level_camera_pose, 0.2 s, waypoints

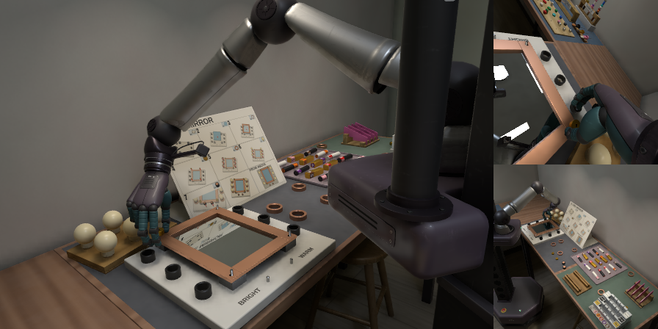R -213 372 689, 0 100 0, -22 0 -98, 45, tips 13 14 125, 24 74 125, 6 74 125, -10 40 66, -22 39 60. Base. Camera 436, -2 31 95, 100 6 0
R447593422500600500478500402045t500500500i500500500m500500500r500500500l500500500 B500500500

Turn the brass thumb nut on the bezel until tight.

R441593417500600500478500402038t504507500i499501500
